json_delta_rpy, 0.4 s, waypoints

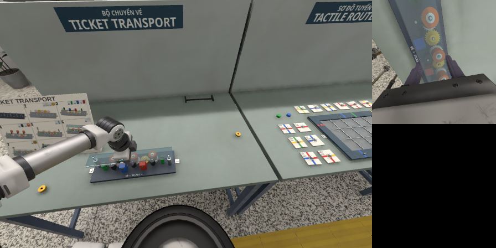R 619 188 911, 17 0 -99, 99 0 17, 58. Base. Camera 250 -10 1472, 69 -9 -72, -12 -99 0

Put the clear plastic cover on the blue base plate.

{"arm": {"position": {"x": 0.9, "y": -0.3, "z": -8.8}, "grip": 0.43}, "base": {"forward": 0.2, "left": 0.0, "turn_left": 0.0}}
